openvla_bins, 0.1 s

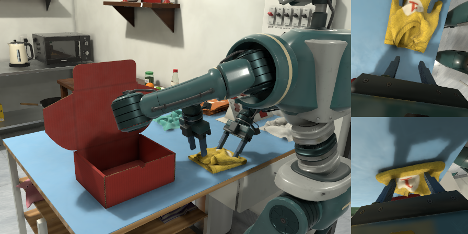R 202 137 1262, -48 87 -7, 62 28 -73, 75. L 80 114 1138, 17 86 47, 59 30 -75, 50. Base. Camera 570, 3 -94 -33

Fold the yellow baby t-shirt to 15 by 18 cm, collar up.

128 128 128 128 128 128 174 132 127 131 128 128 129 87 128 128 128
